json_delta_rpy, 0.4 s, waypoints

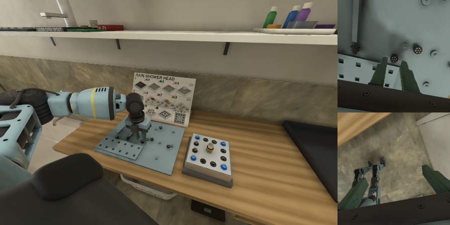R 315 -386 316, 0 0 -100, 0 -100 0, 110. L 442 390 55, 0 1 -100, 26 -96 -1, 26. Base. Head 32 36. Camera 163 46 518, 69 43 -59, 53 -85 0

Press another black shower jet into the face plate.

{"right": {"position": {"x": 0.1, "y": 0.0, "z": -0.1}}, "left": {"position": {"x": 0.4, "y": -1.1, "z": -22.5}, "rotation": {"roll": 0.0, "pitch": 0.1, "yaw": 0.0}}}
